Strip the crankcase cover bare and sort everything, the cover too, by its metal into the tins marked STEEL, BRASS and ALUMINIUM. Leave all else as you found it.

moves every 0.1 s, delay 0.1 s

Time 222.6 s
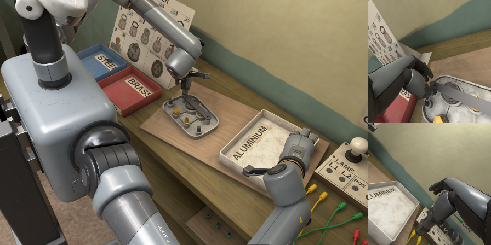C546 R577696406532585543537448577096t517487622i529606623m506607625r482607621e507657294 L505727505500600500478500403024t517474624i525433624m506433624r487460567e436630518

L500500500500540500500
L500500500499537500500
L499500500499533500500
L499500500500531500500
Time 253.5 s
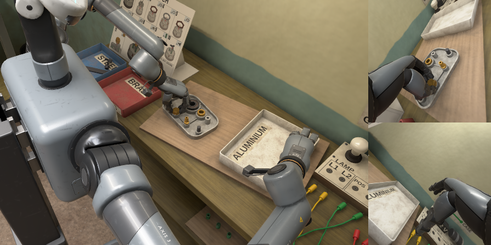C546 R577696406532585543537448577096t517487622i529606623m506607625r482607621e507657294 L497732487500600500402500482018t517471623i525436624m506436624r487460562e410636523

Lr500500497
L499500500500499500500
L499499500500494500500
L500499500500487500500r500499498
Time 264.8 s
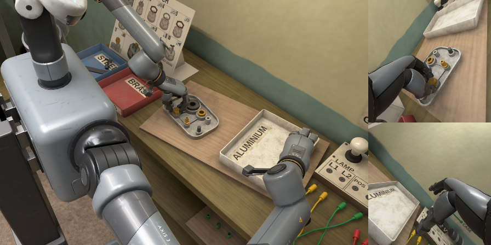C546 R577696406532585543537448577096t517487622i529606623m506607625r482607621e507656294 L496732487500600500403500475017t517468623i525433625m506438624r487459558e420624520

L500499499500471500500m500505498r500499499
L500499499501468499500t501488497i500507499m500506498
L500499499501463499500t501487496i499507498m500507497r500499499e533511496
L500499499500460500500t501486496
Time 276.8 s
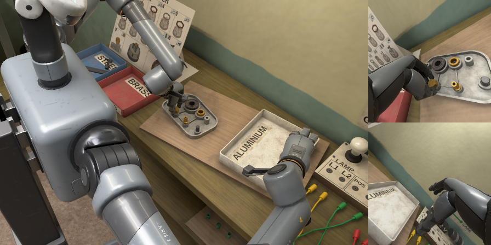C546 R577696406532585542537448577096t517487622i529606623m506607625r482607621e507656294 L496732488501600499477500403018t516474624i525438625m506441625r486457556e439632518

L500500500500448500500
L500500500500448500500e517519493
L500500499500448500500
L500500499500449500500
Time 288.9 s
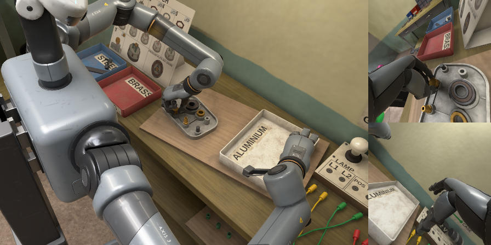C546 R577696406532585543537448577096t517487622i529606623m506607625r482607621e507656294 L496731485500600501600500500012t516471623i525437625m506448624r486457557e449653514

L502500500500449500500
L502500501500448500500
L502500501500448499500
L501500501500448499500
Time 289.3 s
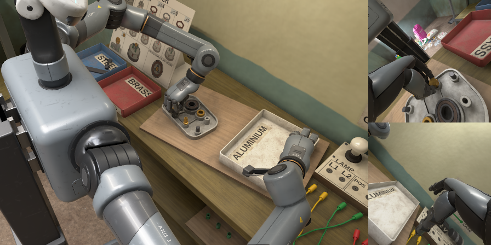C546 R578696406532585543537448577096t517487622i529606623m506607625r482607621e507656294 L497731485499600501570500571012t516471623i525437625m506448624r486457557e438657518

L501500501500448499500
L501500501500449499500t503484495m500504498
L500500501500449499500
L499500501500448499500
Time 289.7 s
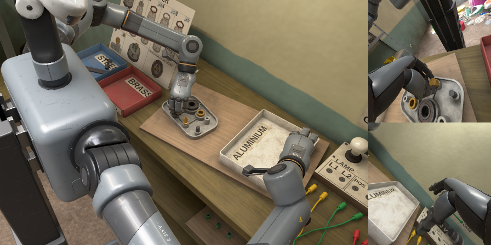C546 R577696406532585543537448577096t517487622i529606623m506607625r482607621e507656294 L498731486498600500509500600012t516471623i525437625m506448624r486457557e425657522

L499499501500448499500
L499499500500451499500
L498500500501455499500
Re500501500 L498500500501460499500e487471499
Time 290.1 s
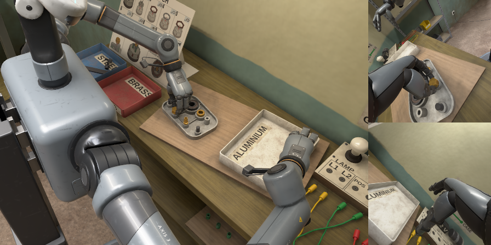C546 R577696406532585543537448577096t517487622i529606623m506607625r482607621e507656294 L497731488498600499430499571012t516471623i525437625m506448624r486457557e404649523

L499500499500472499500
L499499499500486499500
L499499499500494500500
L500500500500496500500
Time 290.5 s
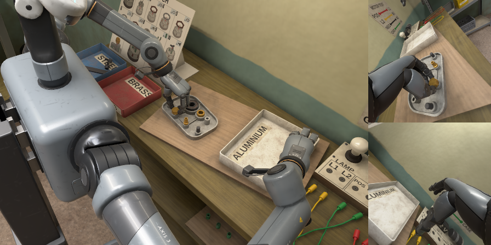C546 R577696406532585543537448577096t517487622i529606623m506607625r482607621e507657294 L497731488500600499410500543012t516471623i525437625m506448624r486457557e403643523

L500500499500496500500e503493500
L499500499501495500500e503491500
L499500500501495500500
L500500500500495500500
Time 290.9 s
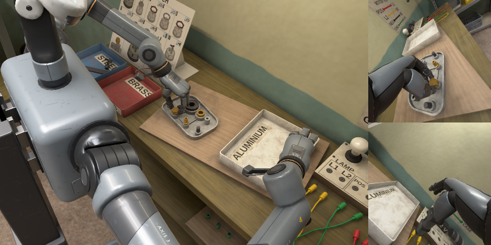C546 R577696406532585542537448577096t517487622i529606623m506607625r482607621e506657294 L497731488500600499407500537012t516471623i525437625m506448624r486457557e404640523

L500500500500495500500
L501501495499496500500t504484496m500503499e511486500
L502502491498497500500e527471498
L500501498500495501500e533459494
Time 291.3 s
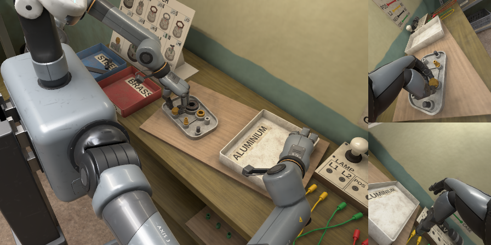C546 R577696406532585543537448577096t517487622i529606623m506607625r482607621e507657294 L497731487500600498405501530012t517471623i525437625m506448624r486457557e406637523

L497499508502495501500e523464492
L497498508502497501500e508481495
L498496504t502488497m500502499e500494498
L499495502t501490497i499510497m500501499e496498500
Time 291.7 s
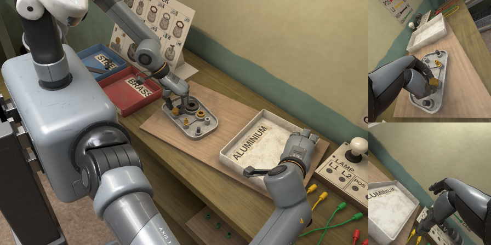C546 R578696405532585543537448577096t517487622i529606623m506607625r482607621e506657294 L497731488500600499403500524012t518470623i525436625m506447625r486457557e415623520

L499496501e497499500
Le498499500
L501498499
hold
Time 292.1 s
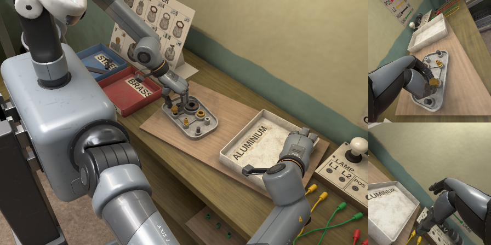C546 R577696406532585542537448577096t517487622i529606623m506607625r482607621e507657294 L497729488500600499403500524013t517471623i525436625m506447625r486457557e414623520

hold
hold
hold
L500500501
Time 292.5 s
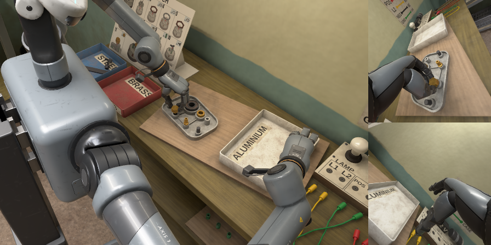C546 R577696406532585543537448577096t517487622i529606623m506607625r482607621e507657294 L497729488500600499403500524013t517471623i525436625m506447625r486457557e414623520

hold
hold
hold
L500495500
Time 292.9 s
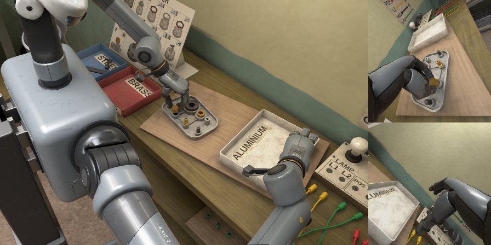C546 R577696406532585543537448577096t517487622i529606623m506607625r482607621e507657294 L497729488500600499403500524013t517471623i525436625m506447625r486457557e413623520

L500489501
L499484501
L499482501t502488497i499511497m500502499
L500480501t502487496i499511496m500503499
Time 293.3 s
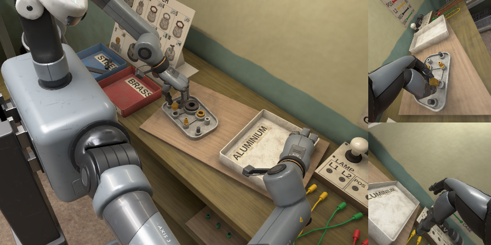C546 R577696406532585543537448577096t517487622i529606623m506607625r482607621e507657294 L497725489500600499403500524013t517471623i525436625m506447625r486457557e410623520

L500479500t502485496i499512496
L500480500
L501482500
L500489500m500503498
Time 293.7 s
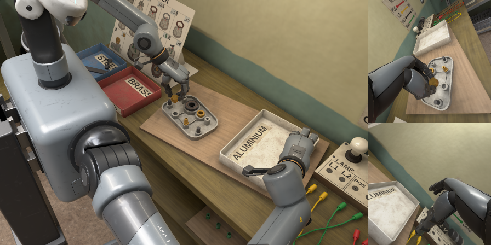C546 R577696406532585543537448577096t517487622i529606623m506607625r482607621e507657294 L497715489500600499403500524012t517471623i525436625m506447625r486457557e403621519

hold
hold
hold
hold
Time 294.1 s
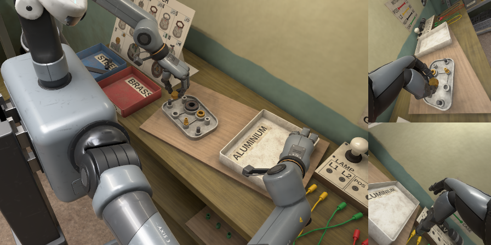C546 R577696406532585543537448577096t517487622i529606623m506607625r482607621e507657294 L497714489500600499403500524012t517471623i525436625m506447624r486457557e402621518

B500500501
B499500510
B498500527
R499499501 B496500546
L498500502 B495500559
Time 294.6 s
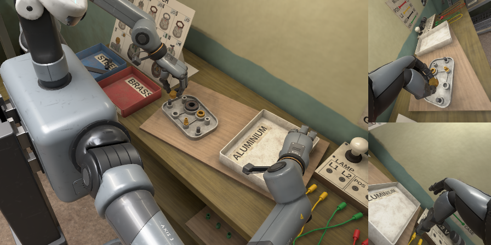C546 R577696410530585544534448578096t517487622i529606623m506607625r482607621e509657296 L494714491499600499402500521012t517471623i525436625m506447624r486457557e398621517

R498499503 L497500502 B494500564
B494500561
B495500553
B497500539
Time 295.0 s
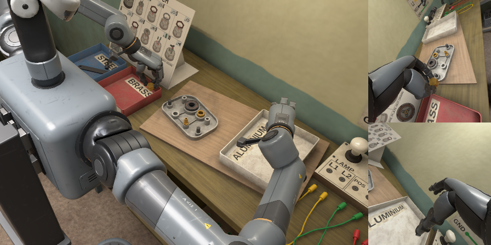C546 R569696437522585548519448583096t517487622i529606623m506607625r482607621e524656312 L472714501500600499400500503012t517471623i525436625m506447624r486457557e374621509

B498500521
R502501499 L502500499
R501500498 L502500499
Lt503485496i499512496m500502500
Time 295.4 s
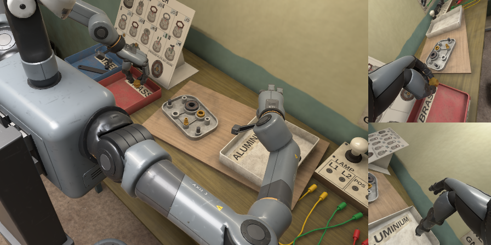C546 R564696447518585550513448584096t517487622i529606623m506607625r482607621e529656319 L463714503500600499400500495012t517471623i525436625m506447624r486457557e364621504

R500500499
hold
hold
hold
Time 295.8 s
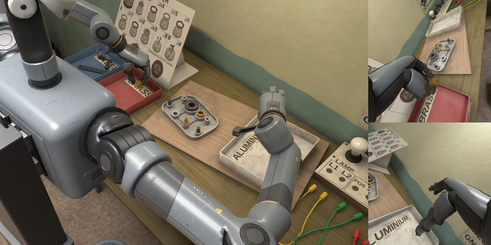C546 R564696446518585550513448584096t517487622i529606623m506607625r482607621e529657319 L463714503500600499400500495012t517471623i525436625m506447625r486457557e365621505

Rt517509502i501507497m500503500r500501500
Rt548538497i502518491m500516497r499508497
Rt559568480i503530480m500528491r498520491
Rt537587460i503528478m500536482r497525486
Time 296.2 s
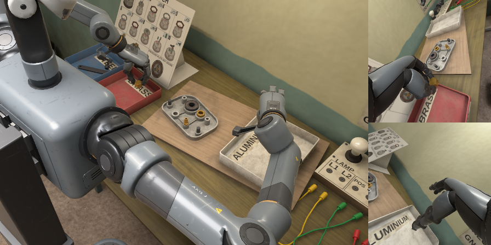C546 R565696446518585550513448584096t539499624i530614620m506613624r482609620e529657319 L464714503500600499400500495012t517471623i525436625m506447625r486457557e365621505

Rt496581455m500528481r497525482
Rt478551470i501506494r498516487
Rt484519490i500503496m500506494r499506495
Rt494501502i500498502m500493506r500499501
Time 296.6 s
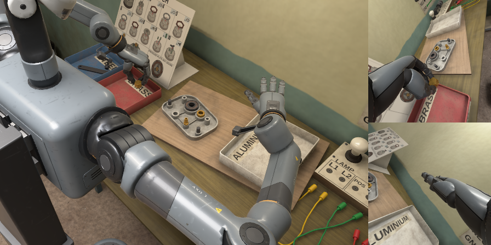C546 R564696446518585550513448584030t566599575i533641599m506651603r479641601e529657319 L463714503500600499400500495012t517471623i525436625m506447625r486457557e365621505

Rt495493511i499489510m500451524r503471517
Rt488487515i498480515m500404505r507421512
Rt478483515i498481513m500403457r508403471
Rt478485509i498486508m500443443r505433445
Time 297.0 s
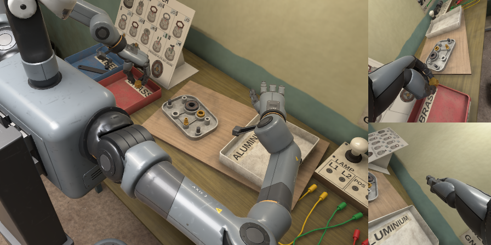C546 R564696446518585550513448584000t555591588i531623615m506573621r484582619e529657319 L463714503500600499400500495012t517471623i525436625m506447625r486457557e365621505

Rt486491503m500485461r501476452
Rt494495502i500498500
Rt497497502i500500499m500500494r500500494
Rt498499501m500501495r500501495 L500500501
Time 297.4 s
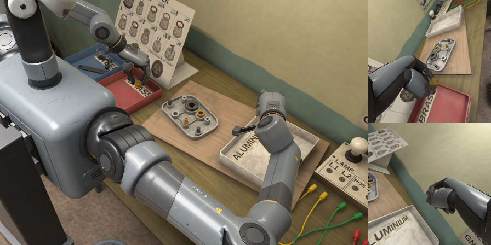C546 R564696446518585550513448584000t537578595i529609622m506539569r487536564e529657319 L463714503500600499400500495012t517471623i525436625m506447625r486457557e365621505

Rt499499500 L500501506
R499500500t500500499m500500499 L500502511500502500500
R493502502500501501500 L500502514500511500500
R487504504499503501500 L500503514500521499500
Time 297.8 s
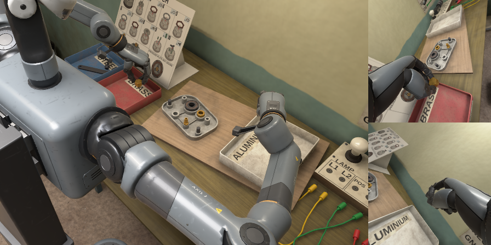C546 R564696446518585550513448584000t536577595i529607623m506540565r487537560e529655319 L463714507499600499400499499012t517471623i525436625m506447625r486457557e364624505

R480506507499505501500 L499503513501531498500
R475507508499506502500 L499502511502536497500e504523508
R477506506499506503500 L500501507501530498500
R482504504499507502500 L500501504501521499500
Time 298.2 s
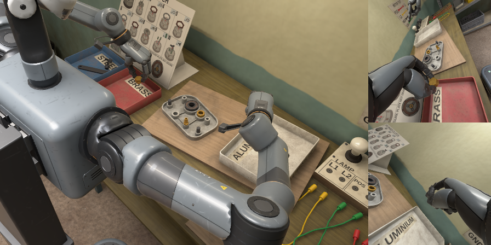C546 R555699450519586547521449584000t536577595i529607623m506540565r487537559e533636326 L463715512501600501410501543012t517471623i525436625m506447625r486457557e366632508

R484505503499508502500 L500500502502517499500
R482507503498507502500 L500500502502516499500
R480507504498507502500 L500500503501516500500
R476507507498509502500 L500501503501516500500
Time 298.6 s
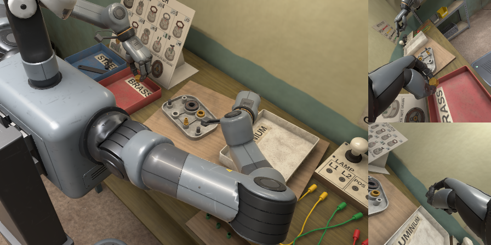C546 R548701452521587544530451582000t536577595i529607623m506540565r487537559e535638328 L463716513503600502422501563012t517471623i525436625m506447625r486457557e368634510

R472508510498511502500 L499502504501518500500
R469509510498512502500 L499502504501519500500
R468508510498512503500e506561523 L500501503501519500500
R465509512498515503500e500578533 L500502503502521501500
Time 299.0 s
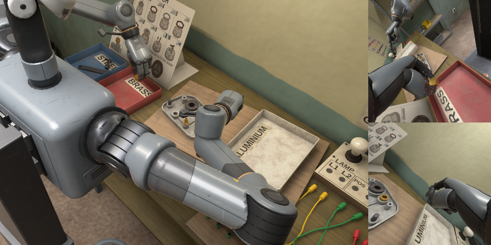C546 R536704455524589538545455577000t536577595i529607623m506540565r487537559e539654333 L463716515504600503442500581012t517471623i525436625m506447625r486457557e374636512

R459511515498519503500e492586555 L500502504503526501500
R454512519497521502500 L500503505503529500500
R450514522497522502500 L500504506503531500500
R447515524498523501500 L499504505503534501500
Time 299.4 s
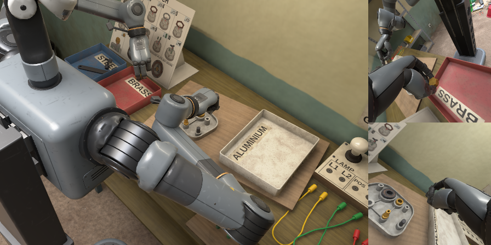C546 R516710463529592527568461561000t536577595i529607623m506540565r487537559e532695364 L463718516506600505483496598012t517471623i525436625m506447625r486457557e386639515

R447515524499521500500 L499503504503534502500e530500503
R451514521500516500500e430542548 L499503503503532502500e527497501
R455514519500513500500e414544524 L500504502504532501500
R461519514500508500500e433527513 L500505501505535501500
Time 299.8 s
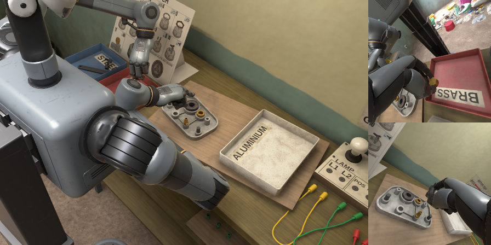C546 R495717473534593516583462540000t536577595i529607623m506540565r487537559e504714388 L463720518507600507533491594012t517471623i525436625m506447625r486457557e397638515

R468523510500503500500e465509507 L500504501505538502500
R482525506 L501505502505540503500
R494523503 L501507502505540503500
R499519500 L501507501506540503500
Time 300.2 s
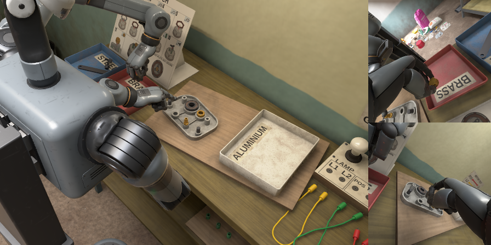C546 R483727477535593514585462536000t536577595i529607623m506540565r487537559e493717390 L463722519509599509580487559012t517471623i525436625m506447625r486457557e406636514

R500513499 L500506500506540503500
R500507499 L499506499506540503500
L499507499506540504500
L500508500506540504500e509488496
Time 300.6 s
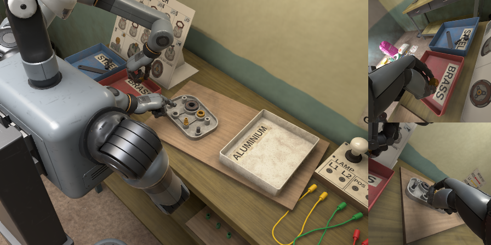C546 R483732477535593514585462536000t536577595i529607623m506540565r487537559e493717388 L463725519512599512599488500012t517471623i525436625m506447625r486457557e410633513

R500500500 L501509500507540504500
L500510499507538504500
L499513499506535504500
L499516499504522503500
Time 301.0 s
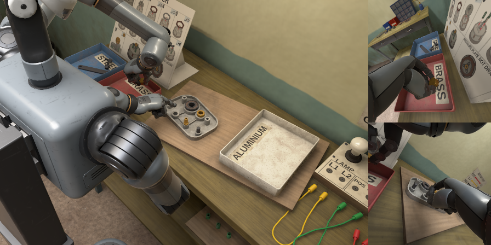C546 R483732477535593514585462536000t536577595i529607623m506540565r487537559e493717388 L463729519513598514586496449012t517471623i525436625m506447625r486457557e412629512

L500518499502508501500
L500515500t503488497i499511497
L501510501t503490498i499509497
L500506499
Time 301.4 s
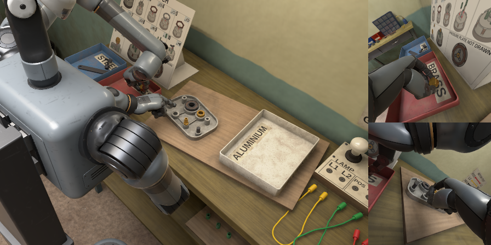C546 R483732477535593514585462536000t536577595i529607623m506540565r487537559e493717388 L463737519514598516574500432013t517471623i525436625m506447625r486457557e415632511

Lt502490497m500501499
hold
hold
hold
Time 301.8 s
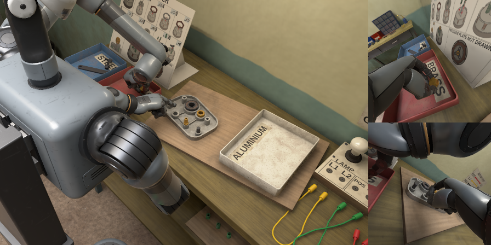C546 R483732477535593514585462536000t536577595i529607623m506540565r487537559e493717388 L463738519514598516574500432013t517471623i525436625m506447625r486457557e415633511

hold
L501499500
hold
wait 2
R500506499 L501500500t501494499i500505499
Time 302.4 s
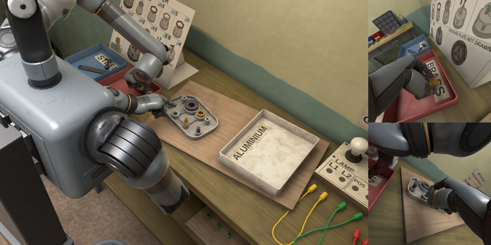C546 R483732477535593514585462536000t536577595i529607623m506540565r487537559e493717388 L463738519514598516574500433013t517471623i525436625m506447624r486457557e415633511

R499512497 L501499500t500499500i500501500m500501500
R499515497 L500493500t500501500i500499500m500499500
R499514498 L499485499t500501500i500499500m500498500
R499513498 L499479499t500502500i500498500m500497500
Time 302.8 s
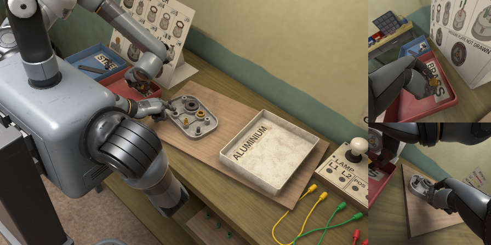C546 R483738477535593514585462536000t536577595i529607623m506540565r487537559e493718386 L464735519514598516574500433016t517473624i525435625m506446625r486457557e414631511

R499511499 L501473499t500499500i500501500m500499500
R500508500i500503498 L508465497t500504500i500496500m500490500r500501504
R500506500i500502498 L518461491500501501500t500502500i500498500m500488500r500503506
Ri500501498 L534472483500508503500t500501500r500502507
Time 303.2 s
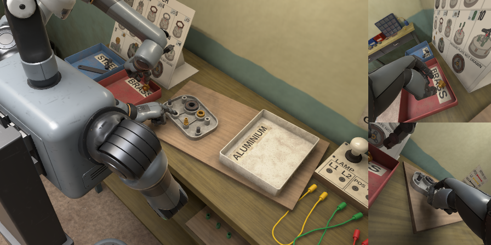C546 R483741476536592515585461535000t536577595i530611621m506540565r487537559e492718385 L467720517514598516573500432024t517475624i525432625m506437624r487459560e412623510

R501504500i500501498 L548487477501519505500t500498500r500501505
Ri500500498 L554495475501533507500r500500504e538494484
L553496475501545509500e530490483
Ri500497498e503499501 L547497476501550509500e518489487
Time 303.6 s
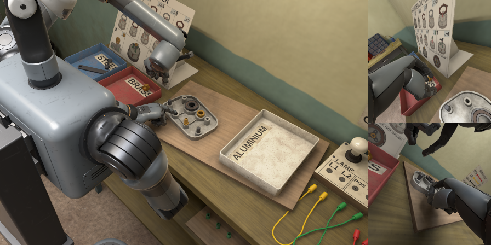C546 R483742476535592515585462535000t536577595i530612620m506540565r487537559e492718385 L486716507511599512543506410025t517474624i525432625m506433625r487460566e424621505

Ri500497498 L541497477500552508500
Ri500495500 L535498473499552508500
Ri500496500 L528501466498552507500
Ri500498500 L517503458497551506500
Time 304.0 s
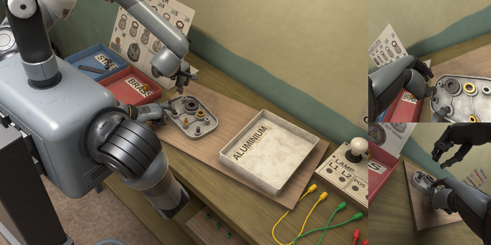C546 R483742476535593514585462536000t536577595i530611617m506540565r487537559e493718385 L504715495505600506467507406025t517473624i525432625m506433625r487460566e429617501

Ri500498501 L506505453497548505500
Ri500497502 L500509458497538503500
L498512469497526501500
Ri500496502 L499517482498515501500
